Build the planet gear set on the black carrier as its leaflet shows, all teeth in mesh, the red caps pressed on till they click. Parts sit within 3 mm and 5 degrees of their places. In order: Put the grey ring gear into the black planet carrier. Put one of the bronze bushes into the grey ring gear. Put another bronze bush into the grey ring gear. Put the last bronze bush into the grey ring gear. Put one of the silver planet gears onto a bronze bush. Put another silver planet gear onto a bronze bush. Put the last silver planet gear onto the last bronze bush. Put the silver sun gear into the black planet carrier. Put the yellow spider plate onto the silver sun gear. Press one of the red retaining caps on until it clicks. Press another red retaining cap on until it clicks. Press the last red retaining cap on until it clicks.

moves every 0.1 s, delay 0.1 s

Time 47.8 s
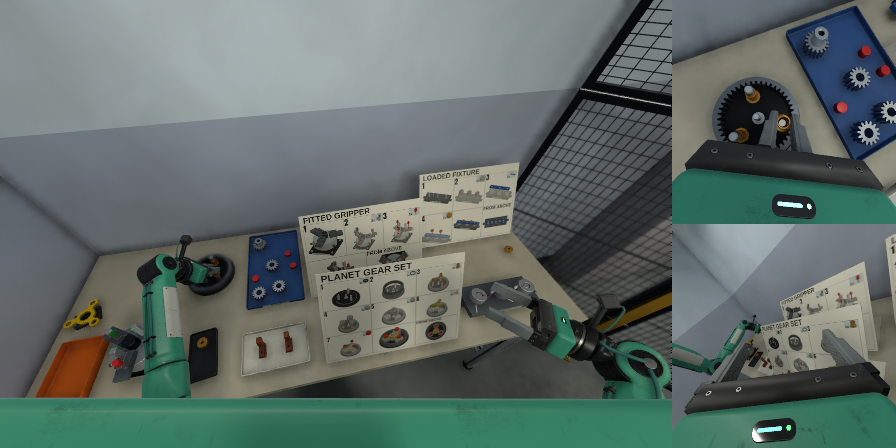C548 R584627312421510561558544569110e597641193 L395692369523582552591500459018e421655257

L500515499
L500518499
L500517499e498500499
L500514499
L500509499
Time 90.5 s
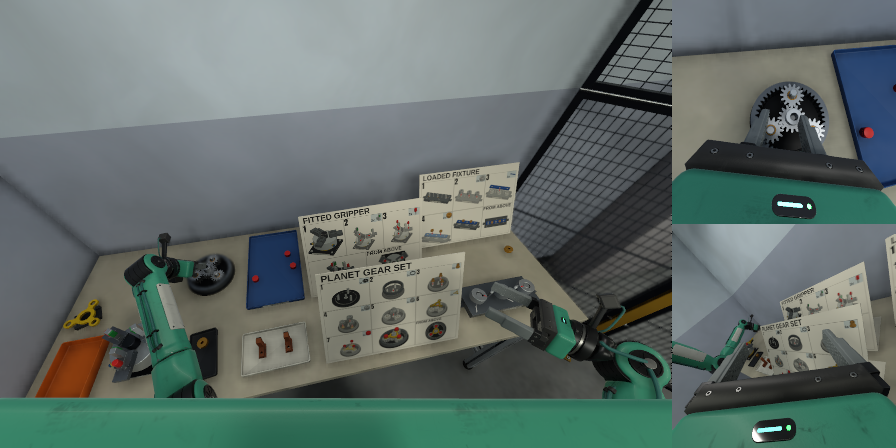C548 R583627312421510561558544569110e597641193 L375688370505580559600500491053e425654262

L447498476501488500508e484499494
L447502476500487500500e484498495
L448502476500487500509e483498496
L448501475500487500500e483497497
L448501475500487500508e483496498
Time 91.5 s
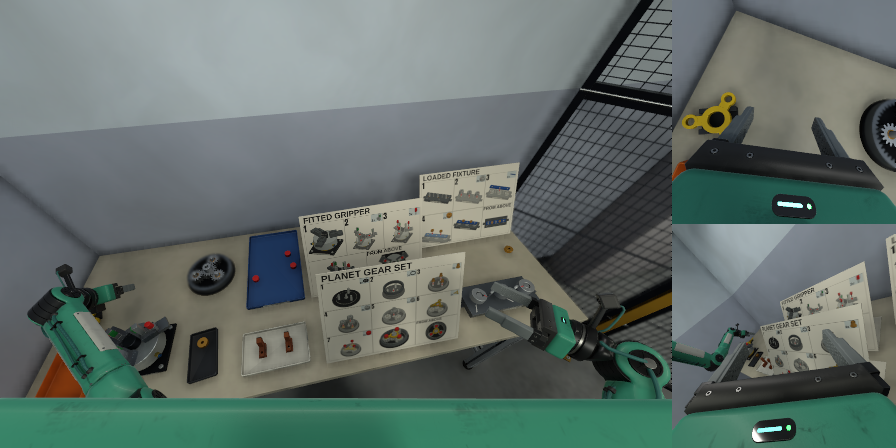C548 R584627312421510561558543569110e597641193 L314690342476580555591500541095e405650260

L450502476500487500508e476490503
L451505476500487501500
L455510477500489501500
L471519484500493500500
L486524492
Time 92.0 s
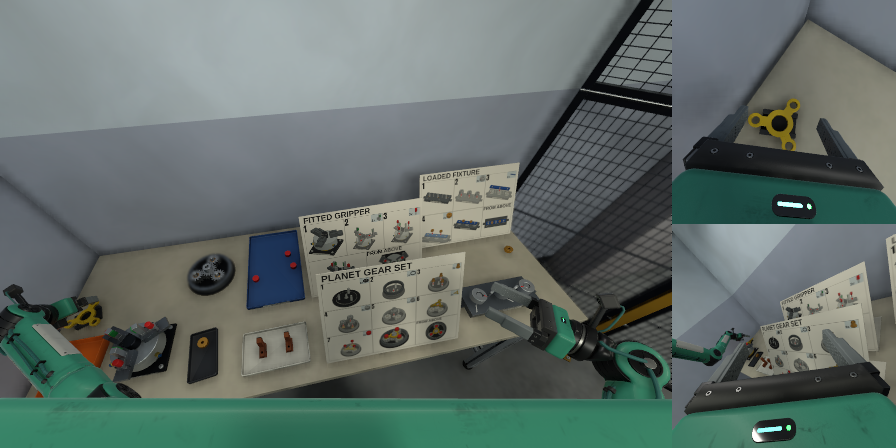C548 R584627312421510561558543569110e597641193 L293695333466580550582499557103e393644262

L497516497
L500504499
hold
hold
hold
hold
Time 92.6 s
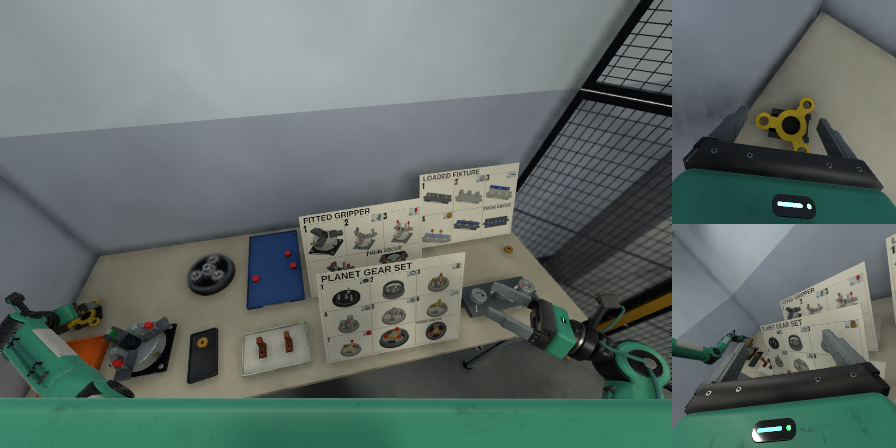C548 R584627312421510561558543569110e597641193 L292700332466580550582500557103e392643262

L502499500
hold
hold
L501499499
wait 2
L500508498500501500495
L499515497
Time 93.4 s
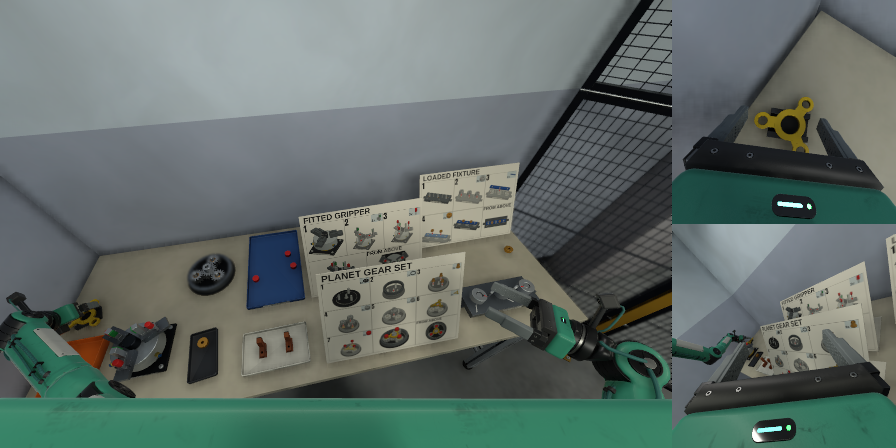C548 R584627312421510561558543569110e597641193 L292700332466580550582500557103e392643262

L499511498500501500500
hold
hold
L501498499500500501460
L501498499500500501460
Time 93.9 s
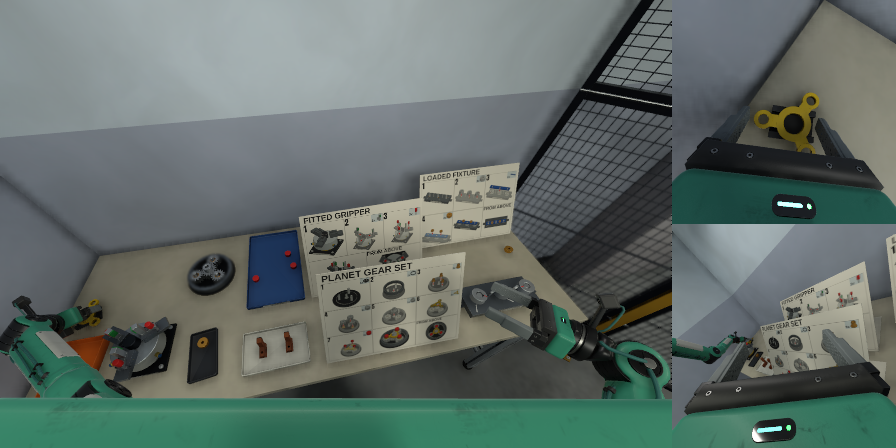C548 R584627312421510561558543569110e597641193 L292705332467580550583500556088e391642262

L501498499500500500490
L500499499500500500490
L500498499500500500490
hold
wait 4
L501485499
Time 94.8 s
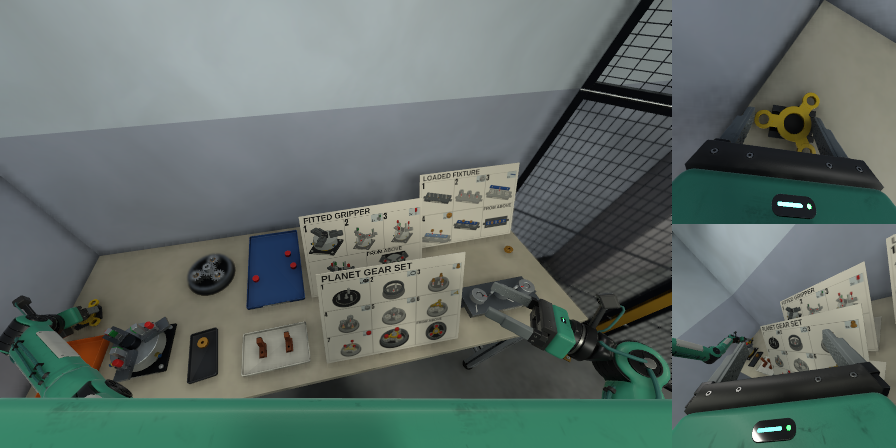C548 R584627312421510561558543569110e597641193 L292705332466580550583500556084e391642262

L502471500
L509462502e507505495
L518460505
L531470511501501500500
L543486516
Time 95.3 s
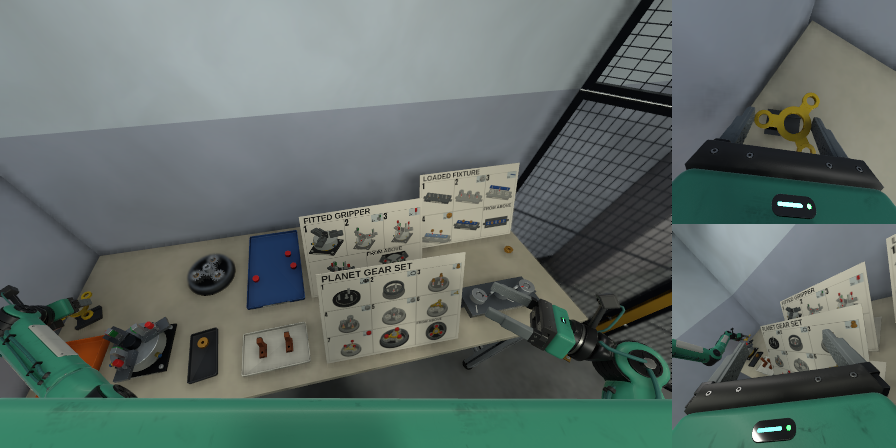C548 R584627312421510561558543569110e597641193 L297688334466580550583500556084e398646261

L548496518500501500500
L549498518e539512509
L549498518500501500500e543509515
L549499518500502500500e543506515
L548499518e547502520
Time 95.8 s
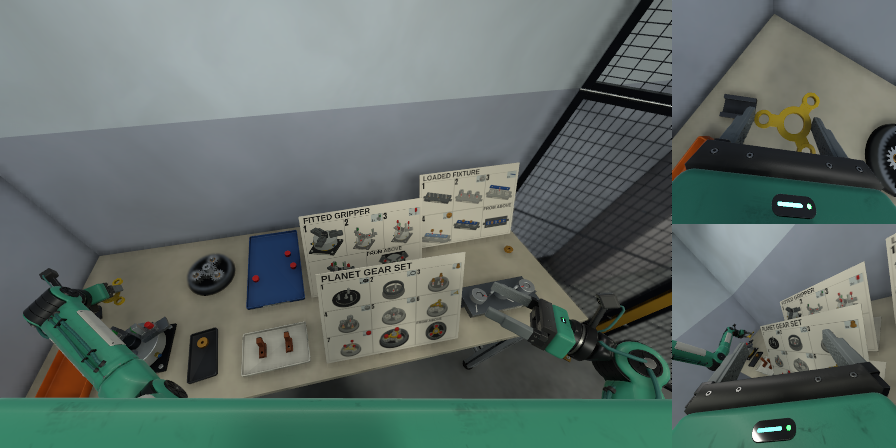C548 R584627312421510561558544569110e597641193 L324686344467580550584500554084e420652266

L548499517e546500518
L549499518500501500500e540501508
L547499517e531502498
L548499517501501499500e531501498
L548499517501502499500e533498501
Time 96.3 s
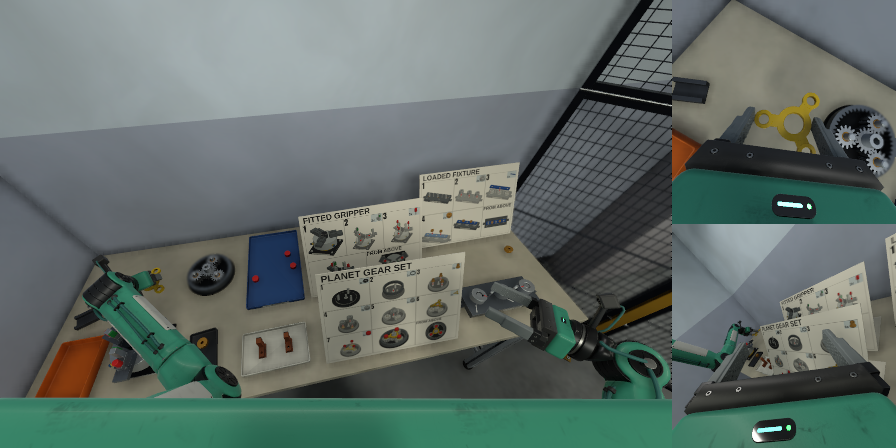C548 R584627312421510561558544569110e597641193 L350686353468580551585501553084e442653269

L548499519e534496503
L548499519500501500500e527498497
L548499518e514503486
L546501516500501500500e504505480
L533509511e502503486
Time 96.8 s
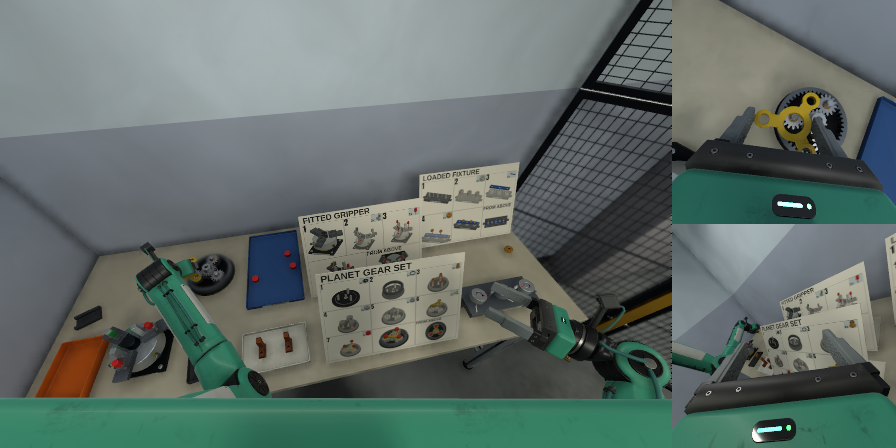C548 R583627312421510561558544569110e597641193 L379686364469580551586501551084e453653265

L519516506
L508512503
hold
L499500499
hold
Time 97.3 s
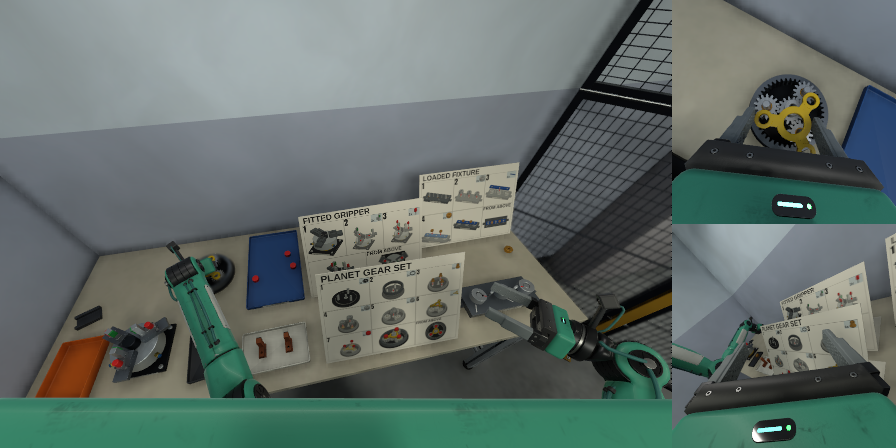C548 R583627312421510561558544569110e597641193 L384691367470580552586500550084e455653263

hold
hold
L498499499
L497499499
hold
hold
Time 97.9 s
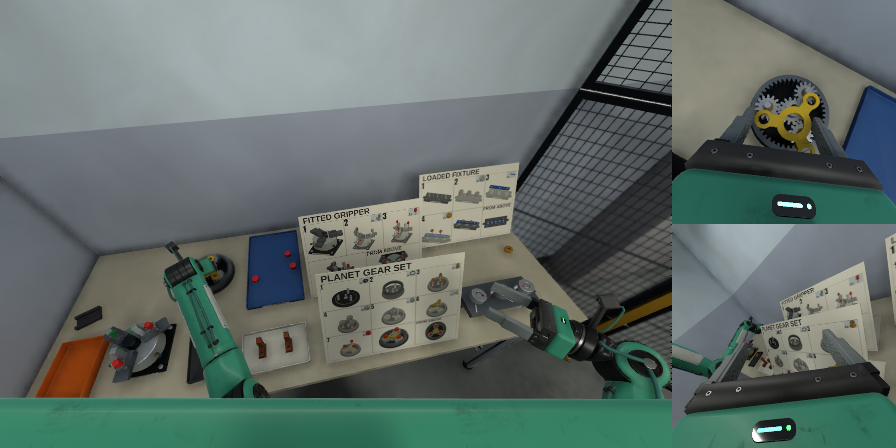C548 R584627312421510561558544569110e597641193 L384691367469580552586500550084e454653263

hold
L494500508e499497512
L490502516e494495520
L491506514e495496517
L495509507e500497511
L498509502e501498505
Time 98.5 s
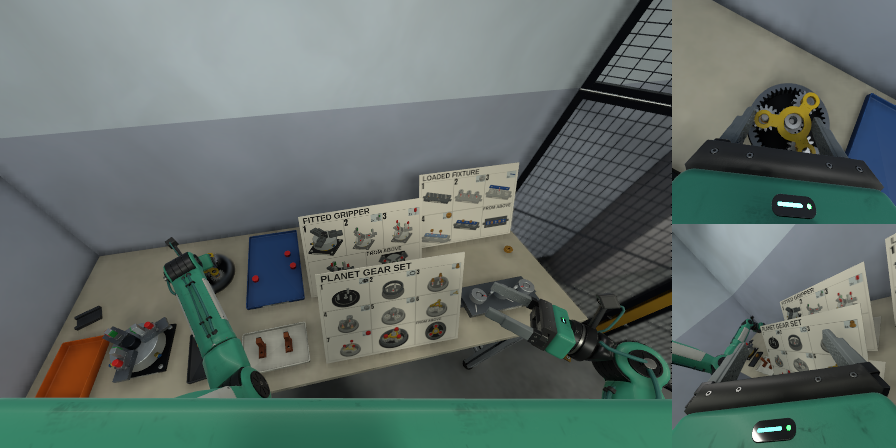C548 R584627312421510561558544568110e597641193 L380693372470580552586500550084e453651270

L499507499e500499501
L500504498
hold
hold
hold
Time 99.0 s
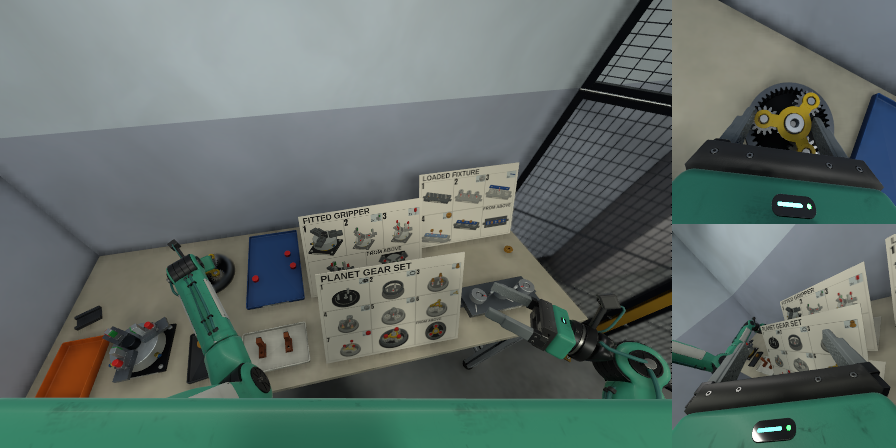C548 R584627312421510561558544569110e597641193 L380696372470580552586500550084e453651270

L499499499
hold
L499501499
L499506499
L499508499
L499508499e503499503
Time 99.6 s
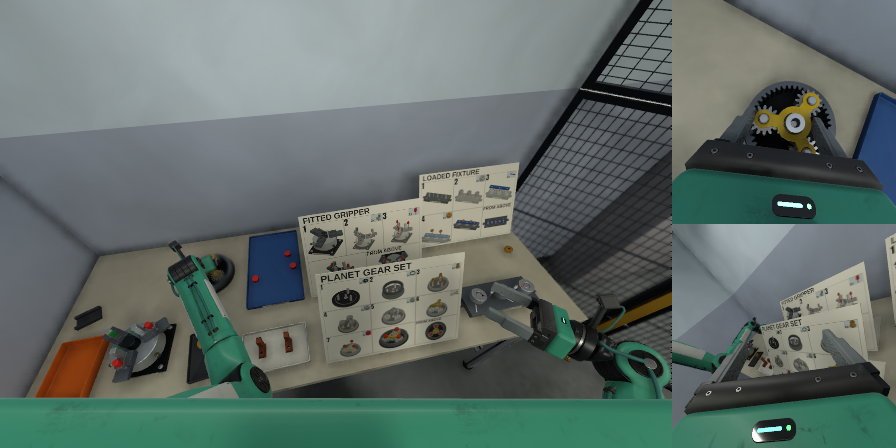C548 R583627312421510561558544569110e597641193 L380698372470580552586500550084e453651270

L499505499e504498504
Le502499503
hold
hold
hold
L499502499500500499510
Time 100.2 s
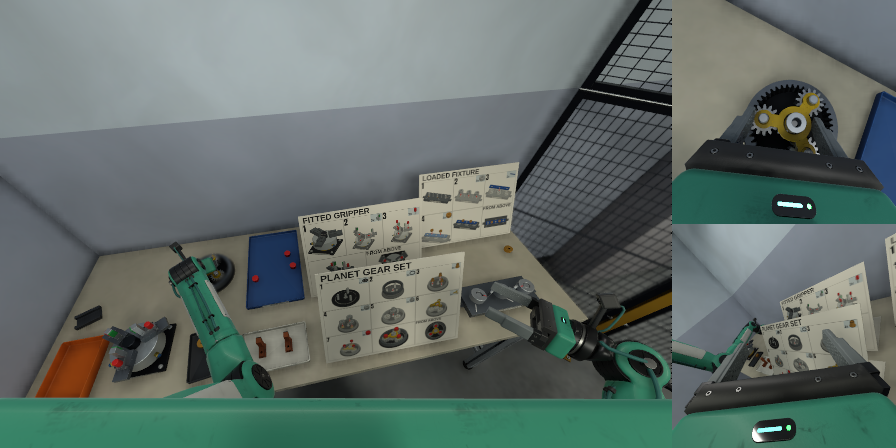C548 R583627312421510561558544569110e597641193 L380698373470579553587500550084e454651272

L499501499500500499508
hold
hold
hold
L500500499500500500500
L500499499
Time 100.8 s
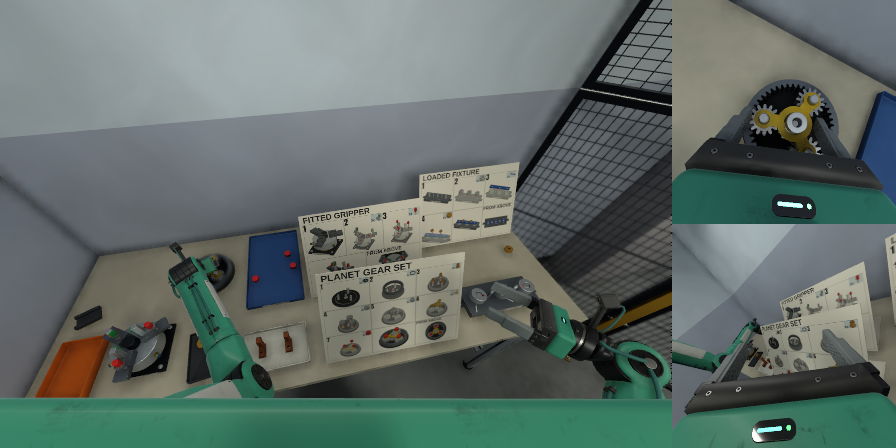C548 R584627312421510561558544569110e597641193 L380699372470580552587500550092e454651271

hold
hold
L500484499e497501499
L502470500500501500497e497501498
L513469504500504500500e498501497
L526475508500509500491e501500497
